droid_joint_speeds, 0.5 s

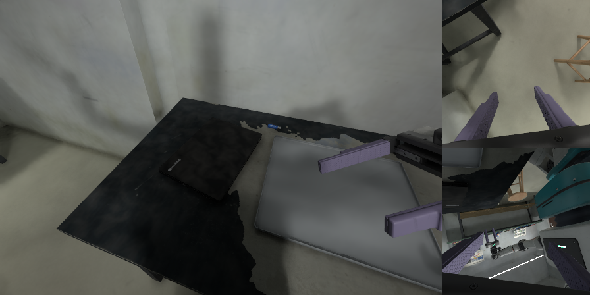R joints 50 72 -45 110 -27 79 -53, 327 -155 253, -29 92 -27, -91 -18 38, 128. L joints 108 80 -98 53 -93 99 32, 372 700 142, 0 0 -100, -87 50 0, 71. Torso joints 208. Base. Head 8 44. Camera 151 12 480, 71 10 -70, 14 -99 0

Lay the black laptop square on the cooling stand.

[0.39, -0.82, -0.23, -0.41, -0.50, 0.15, 0.08, 0.00, 0.00, 0.00, 0.00, 0.00, 0.00, 0.00, 0.00, 0.44, 0.000, 0.000, 0.000, 0.000, 0.00, 0.00]
